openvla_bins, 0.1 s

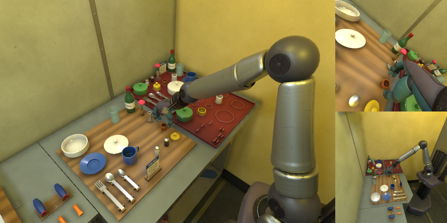R -17 44 928, -1 74 67, -75 -45 49, 47, tips 14 16 125, 24 77 125, 6 78 125, -10 40 66, -21 39 59. Base. Camera 707, 1 -74 -67

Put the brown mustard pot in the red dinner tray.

128 128 128 128 128 128 124 128 128 128 128 128 128 128 128 128 128 128 128 128 128 128 128 128 128
